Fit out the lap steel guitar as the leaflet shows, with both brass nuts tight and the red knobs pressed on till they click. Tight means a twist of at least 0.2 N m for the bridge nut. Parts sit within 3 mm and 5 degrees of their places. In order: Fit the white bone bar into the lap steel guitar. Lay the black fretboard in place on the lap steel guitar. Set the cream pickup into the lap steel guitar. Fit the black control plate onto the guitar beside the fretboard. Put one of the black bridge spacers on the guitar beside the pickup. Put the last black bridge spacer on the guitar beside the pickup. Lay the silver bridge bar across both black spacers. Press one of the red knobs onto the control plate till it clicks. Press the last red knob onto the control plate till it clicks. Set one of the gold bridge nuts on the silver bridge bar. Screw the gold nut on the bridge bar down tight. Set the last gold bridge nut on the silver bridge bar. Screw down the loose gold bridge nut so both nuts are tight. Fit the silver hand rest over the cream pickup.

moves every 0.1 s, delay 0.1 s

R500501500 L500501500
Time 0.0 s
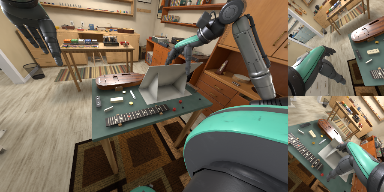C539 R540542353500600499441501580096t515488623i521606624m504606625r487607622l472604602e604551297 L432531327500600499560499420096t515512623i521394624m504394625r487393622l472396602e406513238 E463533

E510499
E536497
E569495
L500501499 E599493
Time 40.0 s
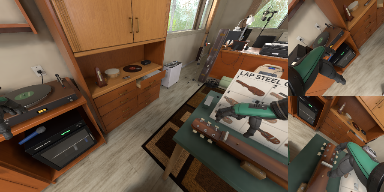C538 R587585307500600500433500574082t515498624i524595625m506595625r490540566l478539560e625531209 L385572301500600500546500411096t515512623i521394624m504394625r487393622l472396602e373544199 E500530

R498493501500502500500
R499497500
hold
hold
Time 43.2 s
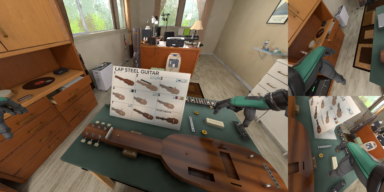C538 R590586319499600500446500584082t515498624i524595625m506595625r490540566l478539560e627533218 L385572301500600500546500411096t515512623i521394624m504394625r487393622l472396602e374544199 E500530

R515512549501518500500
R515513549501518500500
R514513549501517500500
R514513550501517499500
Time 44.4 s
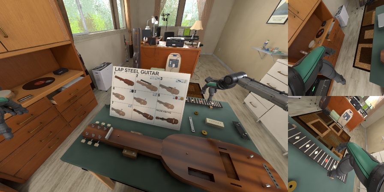C538 R598605379499600500515500599082t515498624i524595625m506595625r490540566l478539560e607551270 L385572301500600500546500411096t515512623i521394624m504394625r487393622l472396602e373544199 E500530

R461502509501507499500
R466502501501504499500
R473505498501503500500e497500504
R483507496500502500500
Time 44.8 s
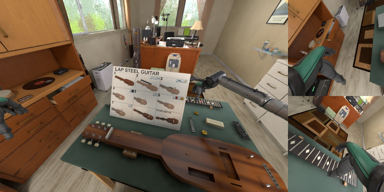C538 R583606381500600502523498597082t515498624i524595625m506595625r490540566l478539560e603551274 L385572301500600500546500411096t515512623i521394624m504394625r487393622l472396602e373543199 E500530

R492507496
R498504497
hold
hold
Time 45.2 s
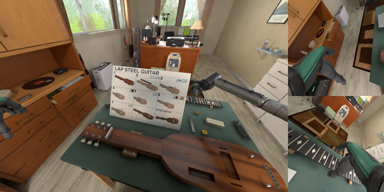C539 R582608380500600501524499597082t515498624i524595625m506595625r490540566l478539560e604552274 L385572301500600500546500411096t515512623i521394624m504394625r487393622l472396602e374544199 E500530

hold
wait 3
R498503500t500506500i500495500m500495500
R497507500499500499500
R497510500t500505500i500495500m500495500
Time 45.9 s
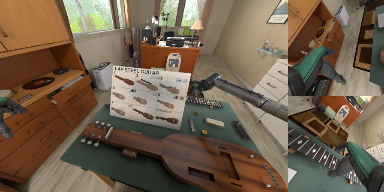C539 R582609380501600501524499597074t515502624i524592625m506592625r490540566l478539560e603552274 L385572301500600500546500411096t515512623i521394624m504394625r487393622l472396602e373544199 E500530

R498510500t500505500i500495500m500495500
R500508499t500505500i500495500m500495500
R501505499t500505500i500495500m500495500
Rt500505500i500495500m500495500
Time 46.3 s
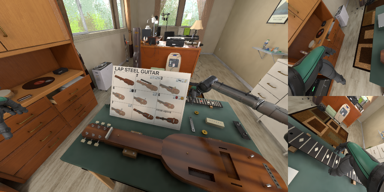C539 R581613380501600500524499597063t515508624i524586625m506586625r490540566l478539560e602553274 L385572301500600500546500411096t515512623i521394624m504394625r487393622l472396602e373544199 E500530

R500501500t500505500i500495500m500495500
Rt500505500i500495500m501495500
Rt500499500i500495500m501495500
Ri500495500m500495500
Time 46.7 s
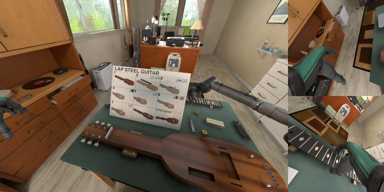C539 R581613380501600500524499597054t515511624i524580625m507580625r490540566l478539560e602554274 L385572301500600500546500411096t515512623i521394624m504394625r487393622l472396602e374544199 E500530

Rt500505500i500499500m500499500
Rt500515499i500497500m500497499r500501498l501501498
Rt501523497i499494499m500494498r500500497
Rt501521497i499491499m500491498l501501497
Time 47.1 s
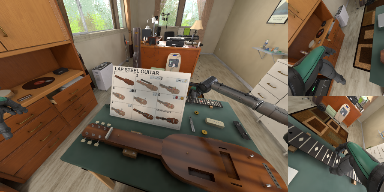C539 R581613380501600500524499597051t515514624i524580625m507580625r490540564l479540558e602554274 L385572301500600500546500411096t515512623i521394624m504394625r487393622l472396602e374544199 E500530

Rt502521496i499488498m499488497r500500497
R501499500r500500497l500500498
R503495502t502521497r500500497l500500498
R506489505500501500500m500489498r500500497l500500498
R511486505500502500500
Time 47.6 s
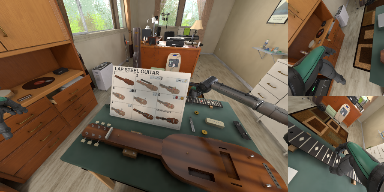C539 R582611381501600500524499597050t516513624i524579625m506579625r490540560l479540555e602553275 L385572301500600500546500411096t515512623i521394624m504394625r487393622l472396602e373544199 E500530

R517485504500504500500m500490498r500501497l500501498
R525487501500507500500
R531489498500509500500
R536489493500508500500r500501498l500501498
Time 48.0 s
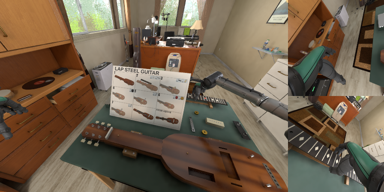C539 R591607381501600500531500595050t516513624i524579625m506579625r490541558l478541553e603551274 L385572301500600500546500411096t515512623i521394624m504394625r487393622l472396602e374544199 E500530

R537486487501506500500
R533481478500499500500
R527477471500493500500t501522497i499490499r500502499e527487470
R522476470500490500500
